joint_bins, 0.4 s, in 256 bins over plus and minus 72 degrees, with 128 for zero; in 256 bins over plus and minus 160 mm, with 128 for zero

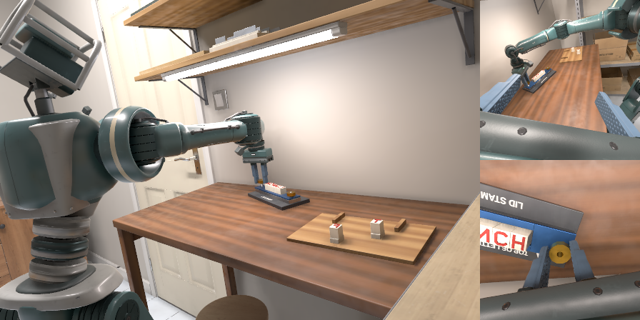R joints 86 44 -89 57 -92 86 -145, 586 -381 958, 1 -1 -100, 37 93 0, 29. L joints 54 32 -21 93 -55 89 -73, 445 104 1212, -23 -95 -20, -85 29 -43, 110. Torso joints 427. Base. Camera -672 -671 1266, 95 27 -17, 25 -96 -15

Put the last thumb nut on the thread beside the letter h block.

126 128 128 127 128 126 127 46 128 128 128 128 128 128 128 255 128 128 128 128
